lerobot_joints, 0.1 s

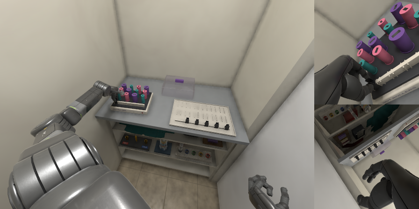R joints -11 13 -18 128 14 -37 -114, 433 -111 162, 99 -13 0, 12 90 -42, 37, tips 15 20 124, 23 73 126, 7 73 125, -10 40 66, -21 39 60. L joints -7 62 18 68 42 -44 14, 367 767 89, 3 21 -98, -79 -59 -15, 1, tips 15 -36 124, 16 -60 125, 7 -45 63, -10 -43 56, -22 -42 51. Torso joints 397. Base. Head 44 41. Camera 51 63 657, 55 52 -65, 69 -72 0
{"right_j1.pos": -11.3, "right_j2.pos": 13.2, "right_j3.pos": -17.9, "right_j4.pos": 128.1, "right_j5.pos": 14.2, "right_j6.pos": -37.5, "right_j7.pos": -114.4, "right_grip.pos": 39, "right_thumb_x.pos": 15.2, "right_thumb_y.pos": 20.4, "right_thumb_z.pos": 124.5, "right_index_x.pos": 23.3, "right_index_y.pos": 72.8, "right_index_z.pos": 125.8, "right_middle_x.pos": 6.6, "right_middle_y.pos": 72.5, "right_middle_z.pos": 124.8, "right_ring_x.pos": -10.3, "right_ring_y.pos": 40.3, "right_ring_z.pos": 65.7, "right_little_x.pos": -21.2, "right_little_y.pos": 39.4, "right_little_z.pos": 59.6, "left_j1.pos": -7.1, "left_j2.pos": 62.0, "left_j3.pos": 18.0, "left_j4.pos": 67.6, "left_j5.pos": 41.9, "left_j6.pos": -44.4, "left_j7.pos": 14.4, "left_grip.pos": 1, "left_thumb_x.pos": 15.3, "left_thumb_y.pos": -36.1, "left_thumb_z.pos": 123.9, "left_index_x.pos": 16.0, "left_index_y.pos": -59.6, "left_index_z.pos": 125.1, "left_middle_x.pos": 6.7, "left_middle_y.pos": -44.9, "left_middle_z.pos": 62.9, "left_ring_x.pos": -9.9, "left_ring_y.pos": -43.1, "left_ring_z.pos": 56.1, "left_little_x.pos": -21.9, "left_little_y.pos": -41.6, "left_little_z.pos": 51.0, "t1.pos": 396.8, "forward.pos": 0.0, "left.pos": 0.0, "turn_left.pos": 0.0, "pan.pos": 43.8, "tilt.pos": 40.7}

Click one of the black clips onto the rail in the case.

{"right_j1.pos": -11.3, "right_j2.pos": 13.2, "right_j3.pos": -17.9, "right_j4.pos": 128.1, "right_j5.pos": 14.2, "right_j6.pos": -37.4, "right_j7.pos": -114.4, "right_grip.pos": 39, "right_thumb_x.pos": 15.3, "right_thumb_y.pos": 20.1, "right_thumb_z.pos": 124.4, "right_index_x.pos": 23.3, "right_index_y.pos": 73.5, "right_index_z.pos": 125.8, "right_middle_x.pos": 6.7, "right_middle_y.pos": 72.7, "right_middle_z.pos": 124.8, "right_ring_x.pos": -10.4, "right_ring_y.pos": 40.4, "right_ring_z.pos": 65.2, "right_little_x.pos": -21.6, "right_little_y.pos": 39.3, "right_little_z.pos": 59.0, "left_j1.pos": -7.5, "left_j2.pos": 62.1, "left_j3.pos": 18.5, "left_j4.pos": 68.2, "left_j5.pos": 41.7, "left_j6.pos": -44.7, "left_j7.pos": 14.8, "left_grip.pos": 0, "left_thumb_x.pos": 15.8, "left_thumb_y.pos": -35.5, "left_thumb_z.pos": 123.9, "left_index_x.pos": 16.0, "left_index_y.pos": -59.7, "left_index_z.pos": 125.2, "left_middle_x.pos": 6.7, "left_middle_y.pos": -44.9, "left_middle_z.pos": 62.9, "left_ring_x.pos": -10.1, "left_ring_y.pos": -42.9, "left_ring_z.pos": 56.0, "left_little_x.pos": -21.5, "left_little_y.pos": -41.6, "left_little_z.pos": 50.9, "t1.pos": 396.9, "forward.pos": 0.0, "left.pos": 0.0, "turn_left.pos": 0.0, "pan.pos": 43.7, "tilt.pos": 40.7}
